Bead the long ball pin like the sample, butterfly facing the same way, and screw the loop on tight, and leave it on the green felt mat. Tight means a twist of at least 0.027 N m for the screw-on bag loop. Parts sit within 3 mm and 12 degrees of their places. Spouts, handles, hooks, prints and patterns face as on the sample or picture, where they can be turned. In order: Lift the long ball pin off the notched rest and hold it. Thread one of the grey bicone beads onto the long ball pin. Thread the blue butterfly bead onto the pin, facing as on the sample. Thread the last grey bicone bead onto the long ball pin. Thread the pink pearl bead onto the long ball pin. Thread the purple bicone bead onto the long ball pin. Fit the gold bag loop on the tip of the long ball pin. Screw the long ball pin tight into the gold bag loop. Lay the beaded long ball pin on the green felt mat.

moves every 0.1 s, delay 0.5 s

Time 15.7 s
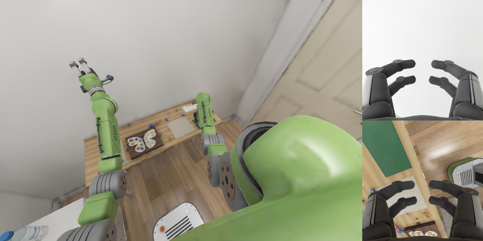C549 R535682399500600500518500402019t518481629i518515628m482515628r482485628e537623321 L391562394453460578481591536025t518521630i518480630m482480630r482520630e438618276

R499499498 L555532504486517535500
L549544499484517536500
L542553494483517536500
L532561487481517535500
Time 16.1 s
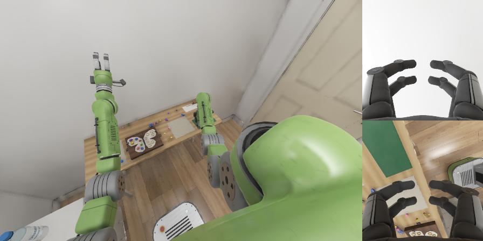C549 R535682399500600500518500402026t518479631i518520630m482520630r482480630e537623320 L413560400489456589450580533025t518521631i518480630m482480630r482520630e439610272

L522566481481516533500
L510570474479514532500
L500571468479513531500e496495494
Re500500501 L488571462478512530500e496493492
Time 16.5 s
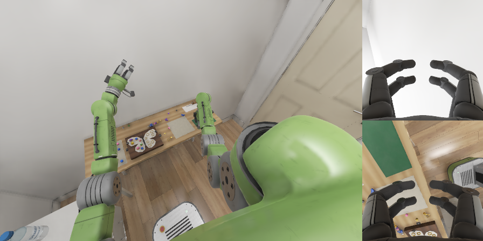C549 R535682399500600500518500402025t518479631i518520630m482520630r482480630e537623321 L436575402527479594423554534026t518521631i518479631m482479631r482521631e438605269

L479569457478510528500
L470567452477509526500
L463562448477507524500
L456558444477506522500
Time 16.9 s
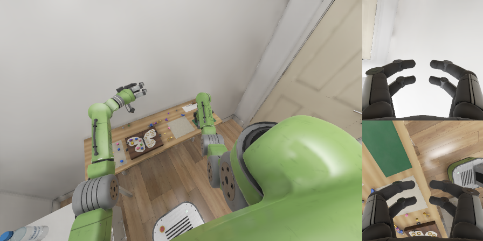C549 R535682399500600500518500402025t518479631i518520630m482520630r482480630e537623321 L444604394546521587412526540026t518521631i518479631m482479631r482521631e437605266

L452552441477504520500
L449547436477502517500
L451542436479500514500
L456534442482499511500
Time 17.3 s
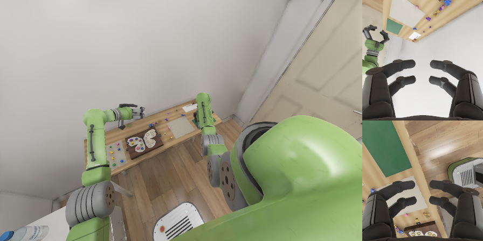C549 R535682399500600500518500402025t518479631i518520630m482521630r482480630e537624321 L435633376541561568412506547026t518521631i518479631m482479631r482521631e436605260

L464526452485499508500
L477515468490499505500
L488509482494499503500
hold
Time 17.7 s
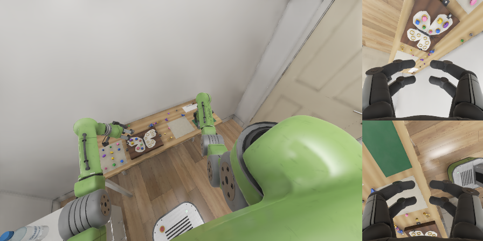C549 R535682399500600500518500402025t518479631i518520630m482520630r482480630e537624321 L415654351524587544414499551026t518521631i518479631m482479631r482521631e434608253

hold
L500499499
hold
hold
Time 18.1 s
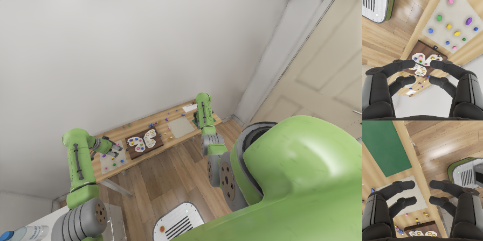C549 R535682399500600500518500402025t518479631i518520630m482521630r482480630e537624321 L402664334515595528413499550026t518521631i518479631m482479631r482521631e433609250

hold
R500498497 L500499498
L500499497
hold
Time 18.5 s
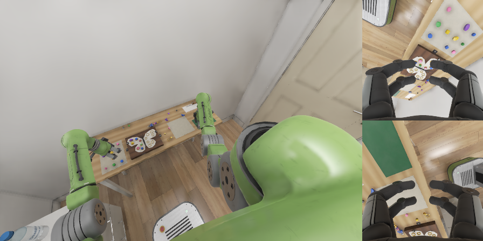C549 R535682399500600500518500402025t518479631i518520630m482520630r482480630e537624321 L402665333514595527413499549026t518521631i518479631m482479631r482521631e433609250

hold
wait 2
B505498500
B513495500
B523491500
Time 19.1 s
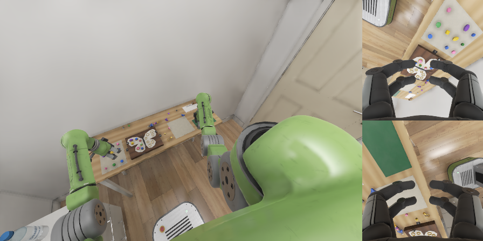C549 R535682398500600500518501402025t518479631i518520630m482521630r482480630e537624321 L402664333514595527413499549026t518521631i518479631m482479631r482521631e433609250

B531487500
B539484500
B545482500
B549480500
B552479500
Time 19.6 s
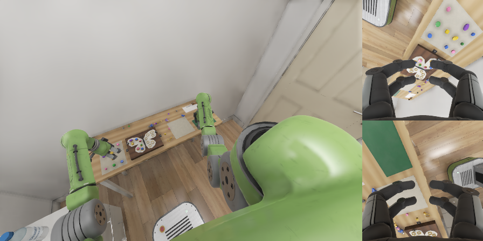C549 R535681400500600501518501402025t518479631i518521630m482521630r482480630e536624325 L401664334514595527413499549026t518521631i518479631m482479631r482521631e432609254

B552479500
B551479500
R500498497 B549480500
B546481500
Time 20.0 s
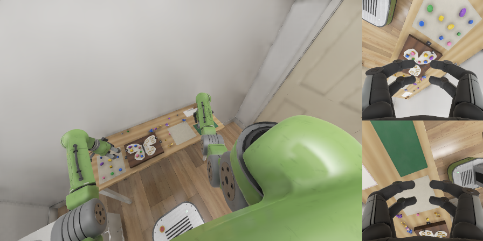C549 R535682399500600500518500402025t518479631i518521630m482521630r482480630e536624324 L401665333514595527413499549026t518521631i518479631m482479631r482521631e432609253

B541484499
B534486500
B525490500
B516493500
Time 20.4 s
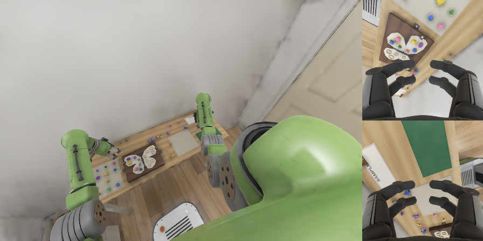C549 R535682398500600500518500402025t518479631i518521630m482521630r482480630e537624323 L402665333514595527413499549026t518521631i518479631m482479631r482521631e433609252

B507497500
hold
hold
hold
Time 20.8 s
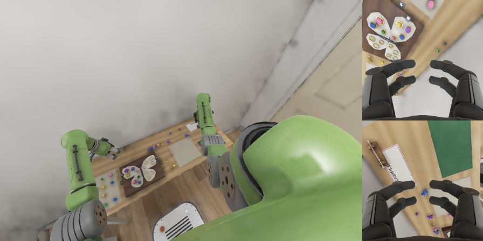C549 R535682397500600500518500402025t518479631i518521630m482521630r482480630e537624320 L402665332514595526413499549026t518521631i518479631m482479631r482521631e433609249

hold
hold
hold
hold
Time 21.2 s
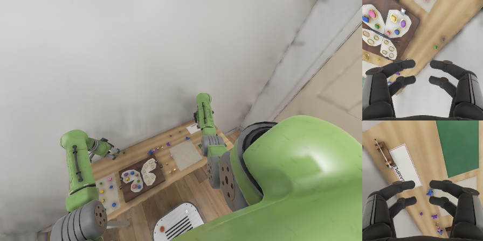C549 R535682398500600500518500402025t518479631i518521630m482521630r482480630e537624320 L402664332514595527413499549026t518521631i518479631m482479631r482521631e433609249

L501498497500500500500
hold
hold
R499501499 L499502499
